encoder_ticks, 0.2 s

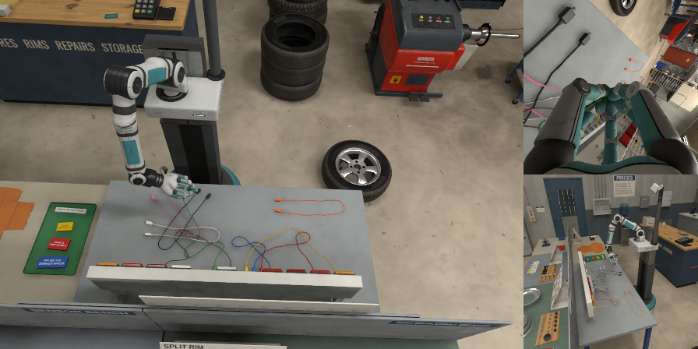R joints 11 50 118 -119 -57 49, 438 112 1017, -13 78 -62, 50 59 63, 7, tips 0 -16 145, 7 -5 140, 6 6 140, -5 7 141, -16 2 143. Torso joints 895. Base. Camera 1230 409 2393, -55 1 -84, -4 100 4
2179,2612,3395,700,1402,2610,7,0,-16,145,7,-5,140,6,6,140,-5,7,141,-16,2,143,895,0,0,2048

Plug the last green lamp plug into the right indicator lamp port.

2228,2594,3429,767,1416,2594,0,0,-1,136,-4,3,132,-3,-3,131,4,-5,131,7,-3,130,895,0,0,2048
